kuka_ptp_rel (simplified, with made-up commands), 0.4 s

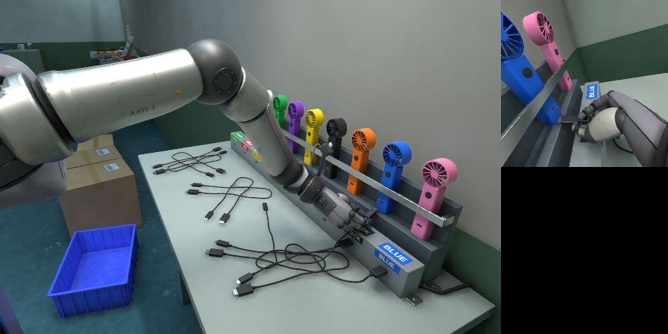R joints 106 -3 10 72 78 56 39, 661 -212 887, 86 -16 -48, -28 -94 -18, 1, tips 13 30 104, 13 50 105, 5 37 61, -8 34 53. Torso joints 777. Base. Camera 170 -573 1269, 45 78 -43, 87 -49 1

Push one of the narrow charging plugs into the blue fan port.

GRIP(0.0)
SET_thumb({thumb_x 0.8, thumb_y 2.1, thumb_z -0.6})
SET_index({index_x 0.4, index_y -1.1, index_z -0.9})
SET_middle({middle_x 0.0, middle_y 0.1, middle_z -2.9})
SET_ring({ring_x 0.0, ring_y 0.1, ring_z -1.5})
